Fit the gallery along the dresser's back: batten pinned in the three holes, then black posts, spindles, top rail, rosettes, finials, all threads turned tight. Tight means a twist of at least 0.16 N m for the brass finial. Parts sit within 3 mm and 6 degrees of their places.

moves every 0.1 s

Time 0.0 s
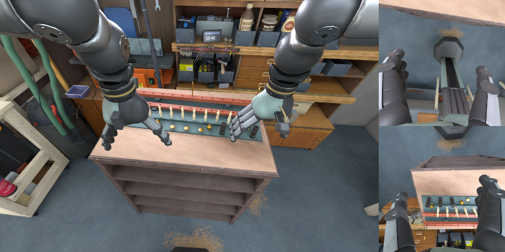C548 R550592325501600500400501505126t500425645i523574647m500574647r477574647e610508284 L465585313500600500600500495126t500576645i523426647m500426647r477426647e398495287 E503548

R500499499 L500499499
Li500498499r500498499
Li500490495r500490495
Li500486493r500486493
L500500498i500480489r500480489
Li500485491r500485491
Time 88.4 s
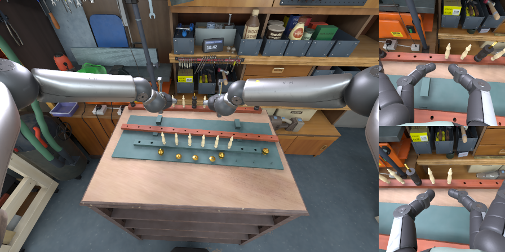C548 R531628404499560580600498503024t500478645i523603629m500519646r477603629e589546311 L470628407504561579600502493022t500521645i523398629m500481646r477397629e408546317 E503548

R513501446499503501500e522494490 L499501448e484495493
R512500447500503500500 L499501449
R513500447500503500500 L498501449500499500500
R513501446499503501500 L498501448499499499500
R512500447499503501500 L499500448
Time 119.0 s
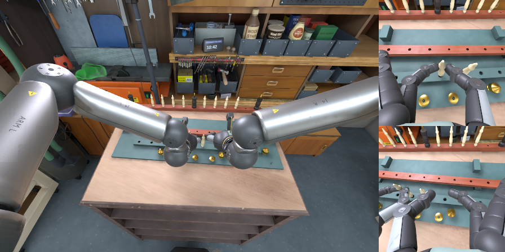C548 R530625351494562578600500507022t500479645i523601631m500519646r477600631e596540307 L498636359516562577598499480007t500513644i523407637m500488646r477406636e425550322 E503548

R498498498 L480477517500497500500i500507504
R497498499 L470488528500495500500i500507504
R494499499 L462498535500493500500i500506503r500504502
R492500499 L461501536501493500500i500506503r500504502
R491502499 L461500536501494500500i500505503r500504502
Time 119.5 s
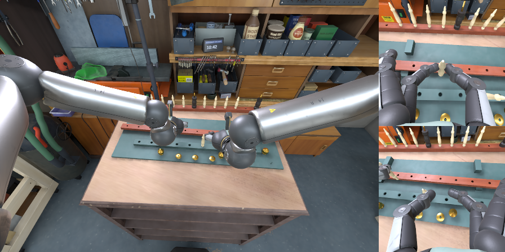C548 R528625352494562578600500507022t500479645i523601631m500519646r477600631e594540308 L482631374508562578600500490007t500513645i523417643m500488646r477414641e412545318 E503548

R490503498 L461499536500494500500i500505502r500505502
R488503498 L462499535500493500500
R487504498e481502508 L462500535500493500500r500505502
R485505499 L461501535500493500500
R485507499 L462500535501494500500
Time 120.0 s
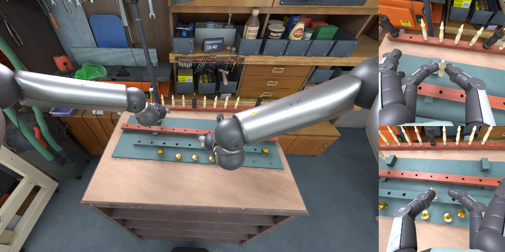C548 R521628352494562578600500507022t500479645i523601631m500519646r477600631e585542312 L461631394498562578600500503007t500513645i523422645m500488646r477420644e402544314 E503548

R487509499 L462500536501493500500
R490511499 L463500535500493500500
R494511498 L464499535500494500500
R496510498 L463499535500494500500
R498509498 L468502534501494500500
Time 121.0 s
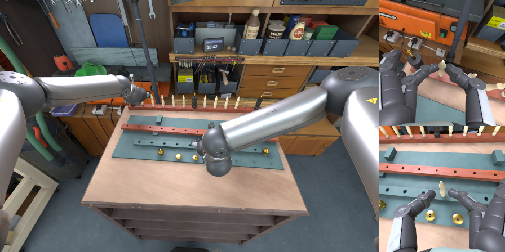C548 R516637352494562578600500507022t500479645i523601631m500519646r477600631e579549314 L432638428485562577598499520007t500513645i523422645m500488646r477421644e408553317 E503548

hold
hold
hold
hold
hold
R502499498 L501499499
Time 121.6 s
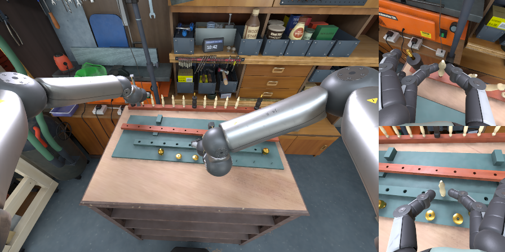C548 R516637352494562578600500507022t500479645i523601631m500519646r477600631e579549314 L432638428485562577598499520007t500513645i523422645m500488646r477421644e408553317 E503548

hold
hold
hold
R500503503
R499507508
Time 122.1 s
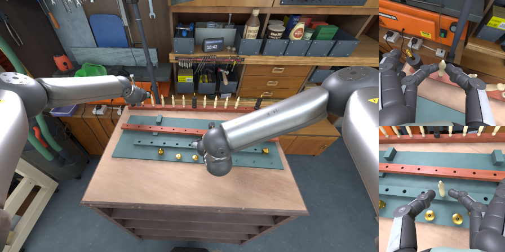C548 R516637353494562578600500507022t500479645i523601631m500519646r477600631e580549314 L432638429485562577598499520007t500513645i523422645m500488646r477421644e408553317 E503548

R499508510
R499507508
R500504504500500500500
hold
hold
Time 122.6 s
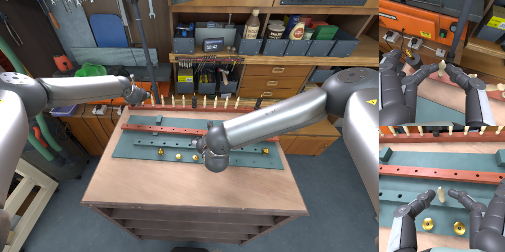C548 R516641357494562578600500507022t500479645i523601631m500519646r477600631e580549314 L432638428485562577598499520007t500513645i523422645m500488646r477421644e408553317 E503548

hold
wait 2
Rt500503500i500502498m500497500r500503498
Rt500505500m500496500
Rm500496500
Rt500505500i500502498m500496500
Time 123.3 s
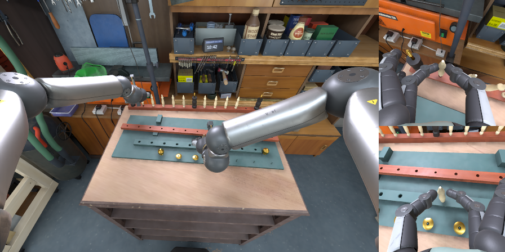C548 R516641357494562578600500507015t500483645i523601631m500515646r477602629e580549314 L432638429485562577598499520007t500513645i523422645m500488646r477421644e408553317 E503548

Rt500505500m500496500
Rm500496500
Rt500502500m500499500
Rt500504498i500502498m500493497r500499501
Rt500509496i500499501m500485493r500494505
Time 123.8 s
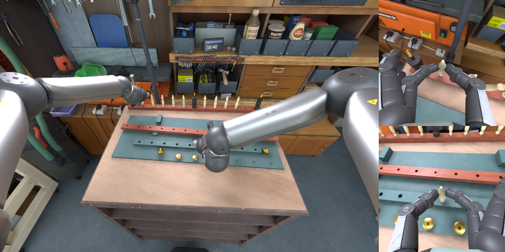C548 R516641357494562578600500507009t500486645i523600632m500513646r477602630e580549314 L432638429485562577598499520007t500513645i523422645m500488646r477421644e408553317 E503548

Rt500513494i500495504m500480490
R501493498i500493505m500481491r500494505
R501484498i500493505r500494505
R505476502500501500500i500493505r500493505
R513474510500502500500i500493504r500493505
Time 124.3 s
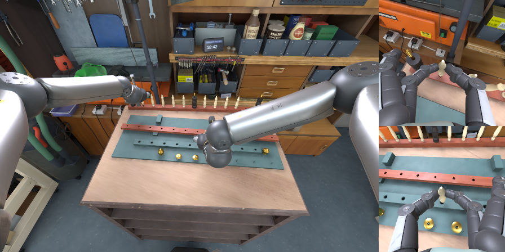C548 R518634358495562578600500506007t500487644i523590639m500512645r477592638e582546313 L432638428485562577598499520007t500513645i523422645m500488646r477421644e408553317 E503548

R524478521500503500500i500493504r500493504
R534490529500504500500i500495503r500493504
R541498535500505500500i500494503r500494504
R542500537500505500500r500494503
R543500538500505500500
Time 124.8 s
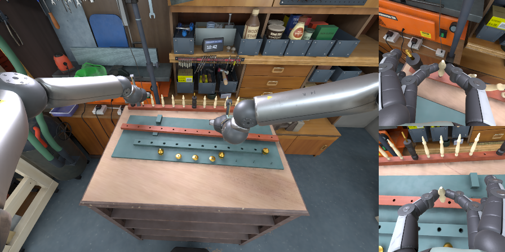C548 R537630376502562578600500498007t500487644i523581644m500512645r477582644e596540307 L432638429485562577598500520007t500513645i523422645m500488646r477421644e408553317 E503548

R542500537500505500500i500497501r500498501
R541500536501505500500i500497501r500497501e520509489
R541500536501505500500e517514492
R542501536500505500500e509510496
R541501536500505501500e503506499
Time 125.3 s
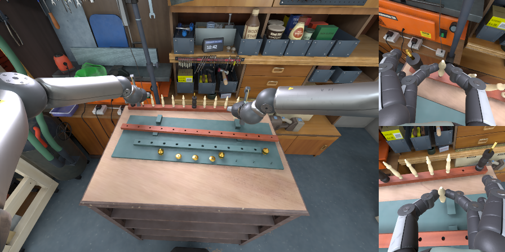C548 R557631395509562578599500489007t500487644i523578645m500512645r477578645e606543302 L432638428485562577598500520007t500513645i523422645m500488646r477421644e408553317 E503548

R541500536500505500500e498504502
R541499536501505500500e499512502
R536502536501505500500e496521504
R532509536500504500500
R521511530500503500500
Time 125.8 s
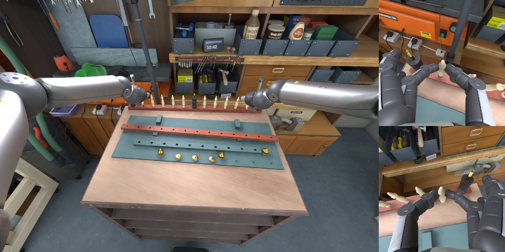C548 R580634417516562577598500480007t500487644i523578645m500512645r477578645e604550303 L432638428485562577598500520007t500513645i523422645m500488646r477421644e408553317 E503548

R509512521
R501508512
hold
hold
R500499497
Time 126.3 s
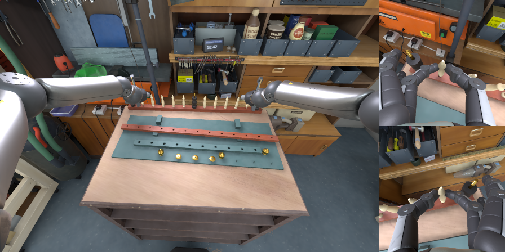C548 R581637422516562577598500479007t500487644i523578645m500512645r477578645e600554306 L432638428485562577598499520007t500513645i523422645m500488646r477421644e408553317 E503548

hold
R499501499 L500500499500500501500
R498504500500500498500 L500503499500500502500
R499505500 L500506499
R500505500 L500506499
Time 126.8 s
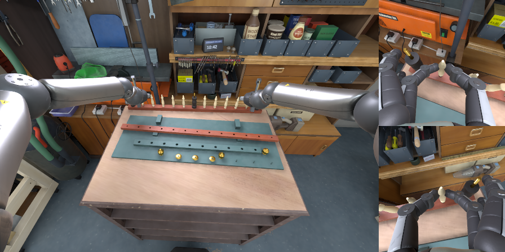C548 R581639422517562577598498479007t500487644i523578645m500512645r477578645e598555306 L432640428484562577598501520007t500513645i523422645m500488646r477421644e409554317 E503548

R500505499 L500506498
R499505498 L500504498501500500500
R500506498 L500505498
hold
hold
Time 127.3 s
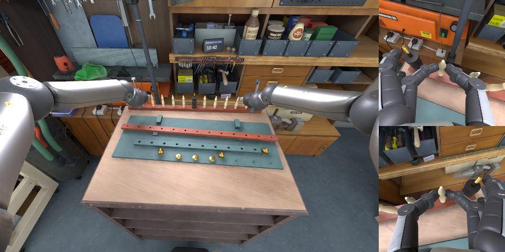C548 R581640423517561577598499479007t500487644i523578645m500512645r477578645e597557308 L432641429483561578598501520007t500513644i523422645m500488646r477421644e410556319 E503548

hold
R500504498
R500503498t500506498m500490497 L499502498t500493497m500510496
R501501498t500500501m500499500 L499500498t500501500m500501500
R501497498t500499500m500501500 L499497499m500499500
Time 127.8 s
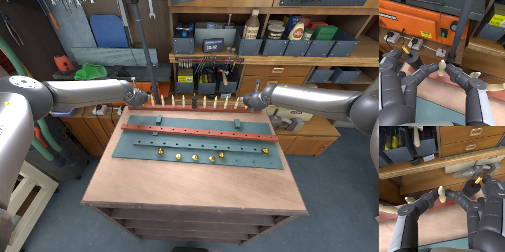C548 R581640423517561577598499479008t500486645i523578645m500513646r477578645e598556308 L432641429483561577598501520009t500514645i523422645m500488646r477421644e410556318 E503548

R500494498 L500493499
R501485498t500499499m500500499 L499485499t500501500
R502474498m500500499 L498474498m500500499
R506470497t500496500m500504500 L495471496t500505500i500498499m500496500r500498499
R509478495t500495500i500508496r500508496 L492478495t500505500i500488494m500495500r500488494
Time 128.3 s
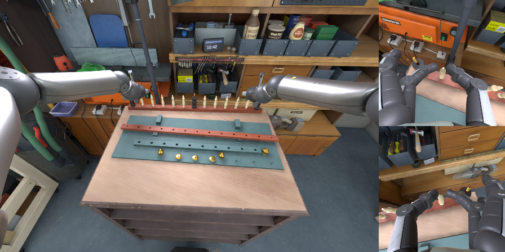C548 R583630422517562577598498479014t500483644i523578645m500516646r477578645e601551305 L431631428483561577598501520015t500517645i523421644m500485646r477420644e406550316 E503548

R511488496i500514492m500504501r500514492 L489488496i500483491m500495501r500486492
R510497498t500497501i500514492r500514492 L491497498t500503500i500484490r500487492
R507503499i500513492m500502501r500513491 L493502499501500500500i500489492r500487491
R503505499i500510493r500510492 L497505499i500493494r500490493
R500506498501500500500t500499500i500509493r500509493 L499506498i500492493r500493495
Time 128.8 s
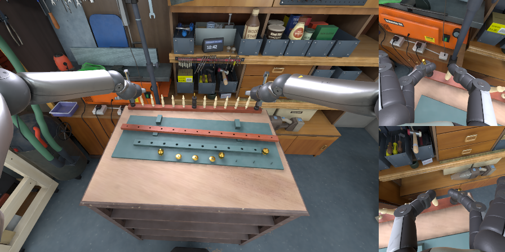C548 R586630421517562577598499479021t500480645i523596634m500519647r477596634e603550304 L427631428484561578598501520022t500521645i523403634m500481647r477400632e403549315 E503548

R499507497r500505496 L500507498
R500509497r500503498 L500510497i500496496
R500513497 L500513497i500496497r500499499
R500517498t500498501r500501499 L499515499
R500520499t500497501 L499517500t500502501
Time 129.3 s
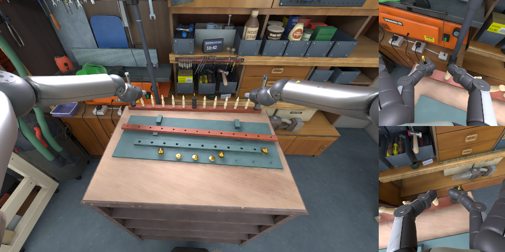C548 R586633422517560578598500479020t500482644i523602630m500519647r477602630e603552306 L427634429484560579598500520020t500519644i523398630m500481647r477398629e404551317 E503548

R500519499t500496502 L500516500t500503502i500499499
Rt500495502 L500514499
R501510498t500494503 L499510498t500504502
R500503498t500493503 L499504499t500505502
R500497499 L499498499t500505502
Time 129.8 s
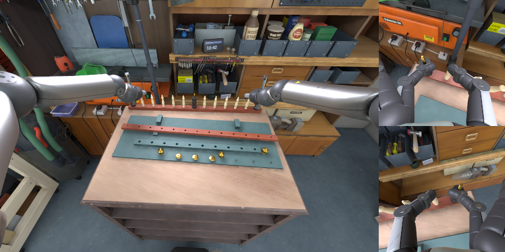C548 R586633422517561578598500479022t500480645i523602630m500519647r477602629e603553305 L427634429484560578598500520021t500520645i523397629m500481647r477398629e404552317 E503548

R500492499t500494502 L499493499t500505502
R499491498 L499492498
Rt500499500 L500493497t500502501
R500495497t500502499 Lt500499499
Rt500503499i500501499 L500498497t500498499
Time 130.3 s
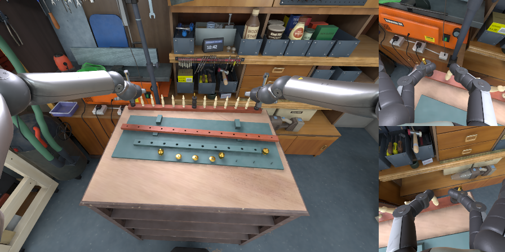C548 R586631421517561577598499479025t500476646i523602630m500519647r477602629e604550304 L427631427484561578598501520024t500523646i523397629m500481647r477398629e403549315 E503548

Rt500503499
R500498494t500499499m500504500 L500499496t500501499m500496500
R500494485t500495500m500507500 L500496489t500505500m500493500
R503494472499499502500t500491500m500510500 L497494478499502499500t500509500m500490500
R507500458498498505500t500489500m500511500 L495497467498504497500t500511500m500489500
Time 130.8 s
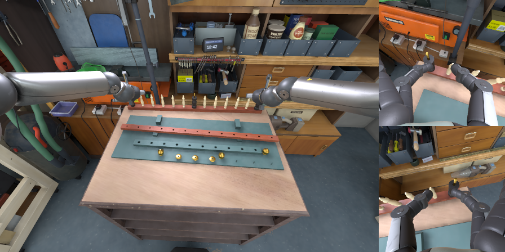C548 R587630412515562577598501480037t500472645i523603629m500527647r477602629e609548299 L427630421486562577598500518037t500528645i523397629m500473647r477398629e399547312 E503548

R512506448498497507500t500488500m500511500 L493504459497507494500t500512500m500489500
R514512445497497508500t500488500m500512500 L492511457496510492500t500512500m500489500e458507469
R515515447496496509500t500487500m500512500 L490516456495511491500t500512500m500488500e457515466
R514517447496496509500t500487500m500512500e534510456 L489518456494512490500t500512500m500488500
R514516448496496509500t500487500m500512500e532515454 L491516459495511490500t500513500m500488500
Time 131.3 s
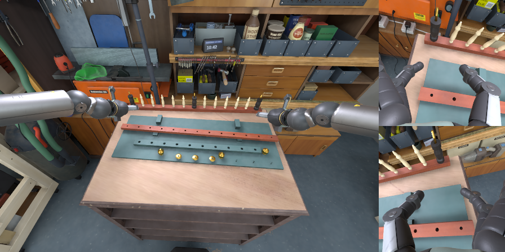C548 R594637384501568573598515486072t500455645i523603629m500544647r477602629e630549278 L423638398510569572599485500070t500544645i523397629m500456647r477398629e376549296 E503548

R514515450497496508500e525512454 L492515462496510492500m500491500
R513511459498497507500 L494512469496509494500
R509508470498498505500 L496508478497506495500
R504505483498499503500 L497505488498503497500
hold
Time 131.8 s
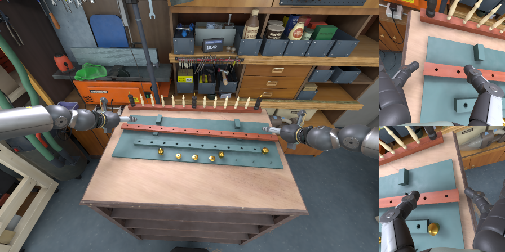C548 R598641368491570571597524489085t500448645i523603629m500551647r477602629e640553260 L421642386524571567597476490085t500552645i523397629m500449647r477398629e367552285 E503548

R500500499
hold
hold
hold
L500498498
